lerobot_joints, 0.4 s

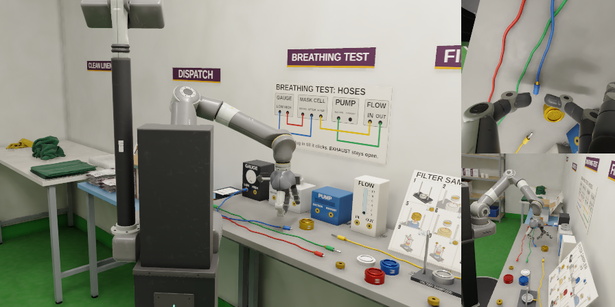R joints -17 51 -82 121 -101 -73 122, 371 -330 63, 0 -5 -100, 96 -28 1, 21, tips 0 -24 158, 30 125 157, 0 21 160, -30 125 157. Torso joints 714. Base. Camera -1254 -210 616, 98 5 -19, 6 -100 1
{"j1.pos": -16.9, "j2.pos": 51.5, "j3.pos": -81.6, "j4.pos": 121.1, "j5.pos": -101.2, "j6.pos": -73.1, "j7.pos": 122.4, "grip.pos": 14, "thumb_x.pos": 0.0, "thumb_y.pos": -23.5, "thumb_z.pos": 157.6, "index_x.pos": 30.3, "index_y.pos": 124.7, "index_z.pos": 157.0, "middle_x.pos": 0.0, "middle_y.pos": 21.1, "middle_z.pos": 160.3, "ring_x.pos": -30.3, "ring_y.pos": 124.7, "ring_z.pos": 156.8, "t1.pos": 713.7, "forward.pos": 0.0, "left.pos": 0.0, "turn_left.pos": 0.0}

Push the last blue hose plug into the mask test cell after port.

{"j1.pos": -16.7, "j2.pos": 52.0, "j3.pos": -80.7, "j4.pos": 121.5, "j5.pos": -100.5, "j6.pos": -72.2, "j7.pos": 121.6, "grip.pos": 14, "thumb_x.pos": 0.0, "thumb_y.pos": -23.5, "thumb_z.pos": 157.6, "index_x.pos": 30.3, "index_y.pos": 124.2, "index_z.pos": 157.5, "middle_x.pos": 0.0, "middle_y.pos": 20.8, "middle_z.pos": 160.1, "ring_x.pos": -30.3, "ring_y.pos": 124.5, "ring_z.pos": 156.9, "t1.pos": 713.7, "forward.pos": -0.1, "left.pos": 0.0, "turn_left.pos": 0.0}
